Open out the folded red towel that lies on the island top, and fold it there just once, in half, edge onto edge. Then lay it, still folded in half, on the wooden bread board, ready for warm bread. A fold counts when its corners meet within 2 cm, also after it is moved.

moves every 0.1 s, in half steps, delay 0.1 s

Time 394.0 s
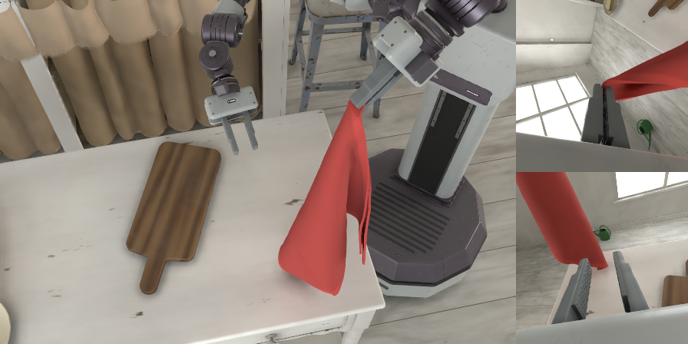C558 R491787443530526408405500469033e495765569 L531690398432559457559579515002e634679450

hold
hold
hold
hold
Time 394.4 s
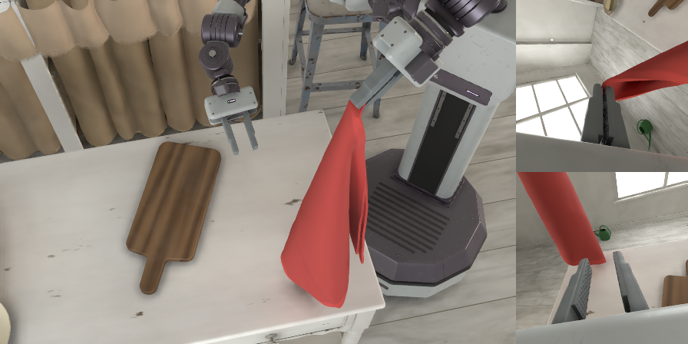C558 R491787443530526408405500469033e495765569 L531690398432559457559579515002e634679450

hold
hold
hold
hold
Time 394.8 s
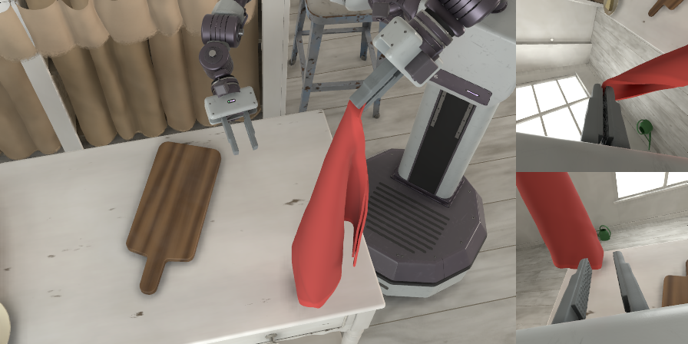C558 R491787443530526408405500469033e495765570 L531690398432559457559579515002e634679450

hold
hold
hold
hold
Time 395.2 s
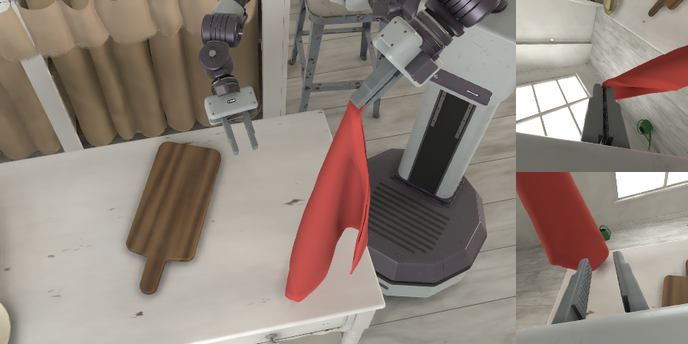C558 R491787443530526408405500469033e495765570 L531690398432559457559579515002e634679450

hold
hold
hold
hold
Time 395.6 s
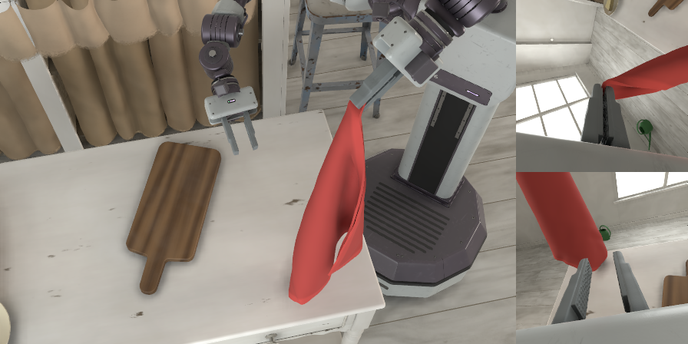C558 R491787443530526408405500469033e495765570 L531690398432559457559579515002e634679450

hold
hold
hold
hold
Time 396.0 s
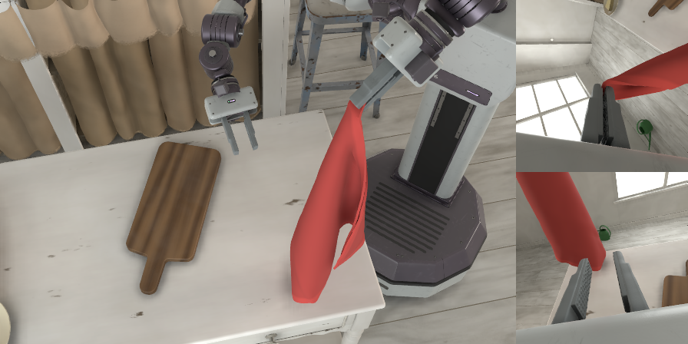C558 R491787443530526408405500469033e495765570 L531690398432559457559579515002e634679450

hold
hold
hold
hold
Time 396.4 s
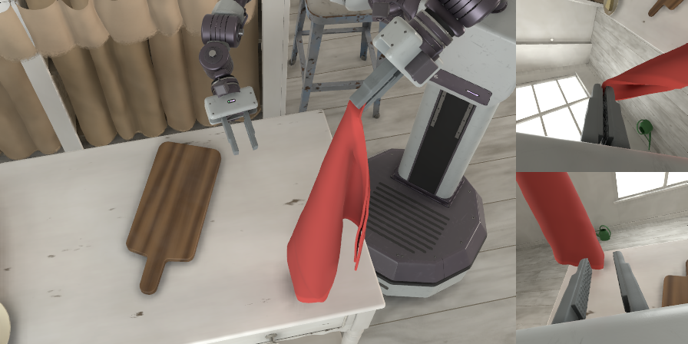C558 R491787443530526408405500469033e495765570 L531690398432559457559579515002e634679450

hold
hold
hold
hold
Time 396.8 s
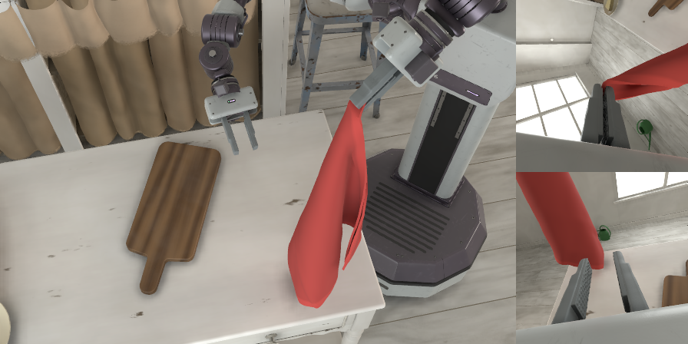C558 R491787443530526408405500469033e495765570 L531690398432559457559579515002e634679450

hold
hold
hold
hold
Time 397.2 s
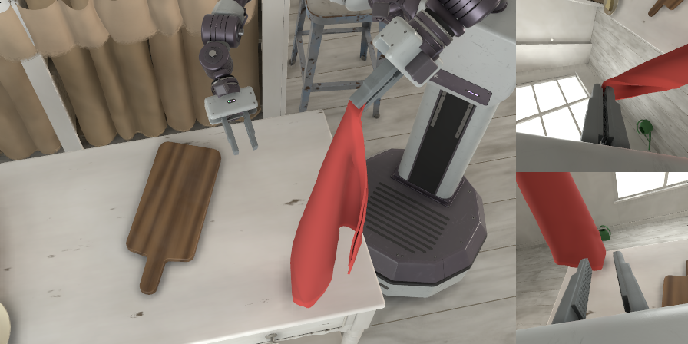C558 R491787443530526408405500469033e495765570 L531690398432559457559579515002e634679450

hold
hold
hold
hold
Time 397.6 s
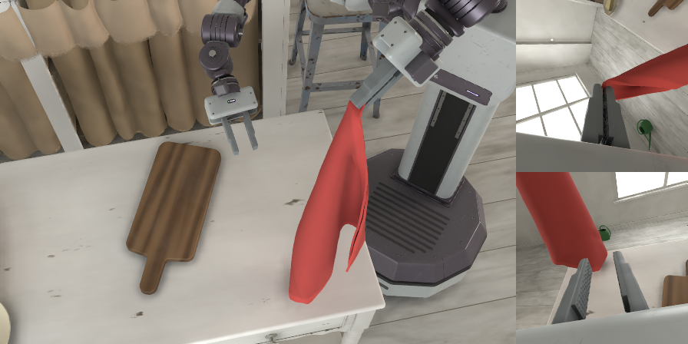C558 R491787443530526408405500469033e495765570 L531690398432559457559579515002e634679450

hold
hold
hold
hold
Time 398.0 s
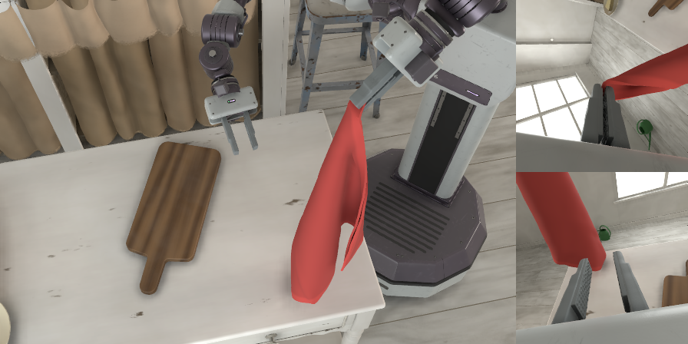C558 R491787443530526408405500469033e495765570 L531690398432559457559579515002e634679450

hold
hold
hold
hold
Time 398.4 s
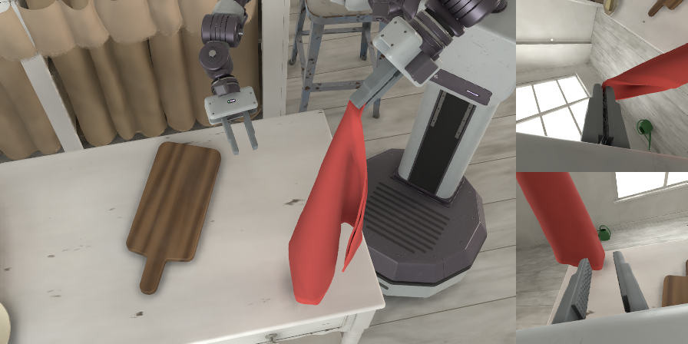C558 R491787443530526408405500469033e495765570 L531690398432559457559579515002e634679450

hold
hold
hold
hold
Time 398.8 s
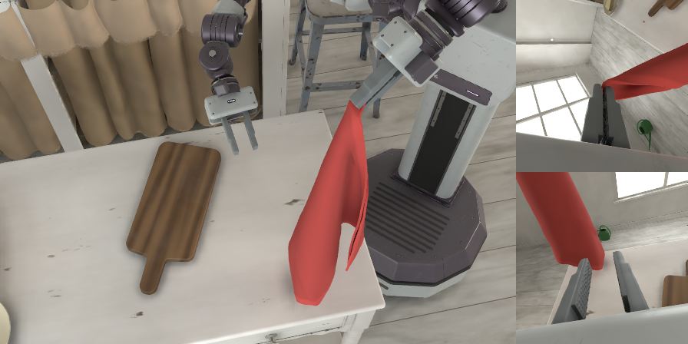C558 R491787443530526408405500469033e495765570 L531690398432559457559579515002e634679450

hold
hold
hold
hold
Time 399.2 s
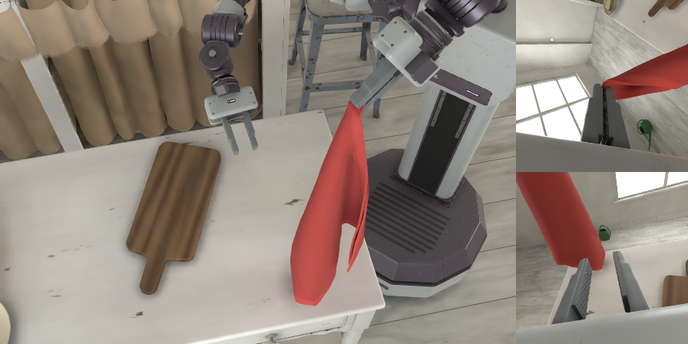C558 R491787443530526408405500469033e495765570 L531690398432559457559579515002e634679450

hold
hold
hold
hold
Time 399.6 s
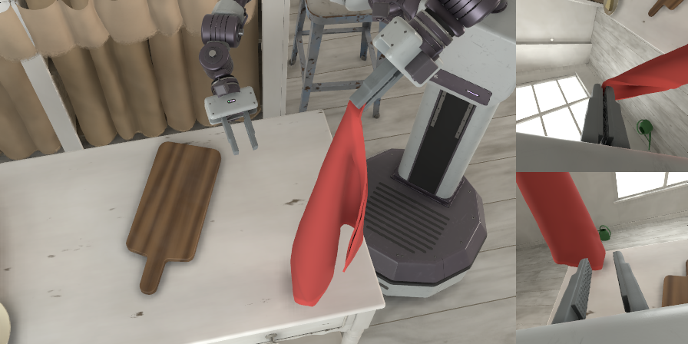C558 R491787443530526408405500469033e495765570 L531690398432559457559579515002e634679450

hold
hold
hold
hold
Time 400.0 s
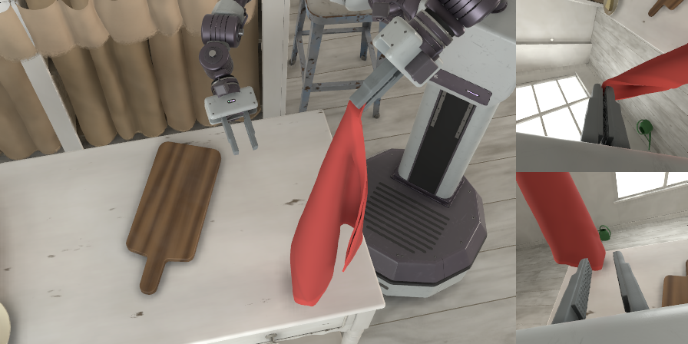C558 R491787443530526408405500469033e495765570 L531690398432559457559579515002e634679450

hold
hold
hold
hold
